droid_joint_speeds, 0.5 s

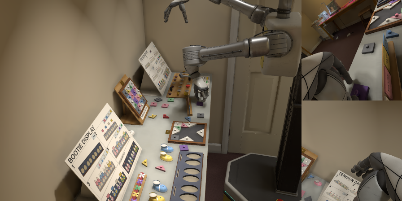R joints 103 43 -55 88 -110 98 -117, 625 -13 518, 5 0 -100, 100 0 5, 104, tips 9 -10 133, 25 112 135, 7 113 135, -11 113 131. L joints 79 19 -97 93 109 -93 -133, 463 31 27, -4 3 -100, 76 -64 -5, 14, tips 16 -29 122, 18 -73 123, 7 -47 80, -11 -43 71. Torso joints 767. Camera 195 1583 880, 32 -82 -47, -94 -33 -6

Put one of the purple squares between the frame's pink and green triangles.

[0.00, 0.00, 0.00, 0.00, 0.00, 0.00, 0.00, 0.00, 0.000, 0.000, 0.000, 0.000, 0.000, 0.000, 0.000, 0.000, 0.000, 0.000, 0.000, 0.000, -0.04, -0.02, -0.02, -0.05, -0.04, 0.01, -0.03, 0.98, 0.003, -0.013, 0.000, 0.002, 0.016, 0.000, 0.000, 0.000, 0.000, 0.000, 0.000, 0.000, 0.000]
